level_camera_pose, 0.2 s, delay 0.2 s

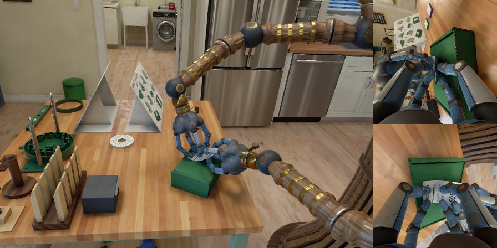R 79 648 962, 36 92 -17, 30 -28 -91, 37, tips 0 -27 177, 30 1 179, 0 30 179, -29 0 178. L 137 635 923, -56 41 71, 77 57 28, 23, tips 0 22 179, 22 0 179, 0 -21 179, -22 0 179. Base. Camera 748, 2 48 88, 100 -5 0
R520662491536592483530472409037t500500500i500500500m500500500r500500500 L534659481444541571577557528023t500500500i500500500m500500500r500500500 B500500500

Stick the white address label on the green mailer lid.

R521665491537591483530471409054t500482507i500500499m501500500r489499505 L536659479444542571578556528023t500500499
